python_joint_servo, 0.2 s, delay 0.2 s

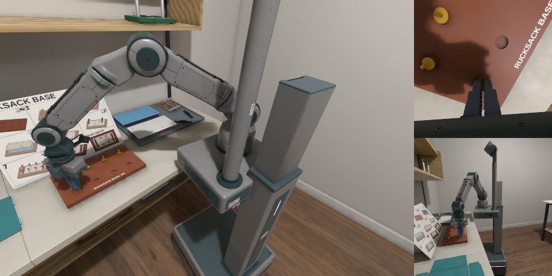R joints -74 53 -2 80 3 47 121, 241 581 44, -1 0 -100, -77 -64 1, 4. Torso joints 552. Base. Camera -375 513 593, 64 -53 -56, -59 -80 8
arm.servo_j([-1.288, 0.930, -0.036, 1.393, 0.051, 0.821, 2.112])
arm.gripper.move(0.004)
torso.move(0.552)
base.move(0.000, 0.000, 0.000)

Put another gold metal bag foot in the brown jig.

arm.servo_j([-1.296, 0.930, -0.043, 1.394, 0.047, 0.822, 2.119])
arm.gripper.move(0.018)
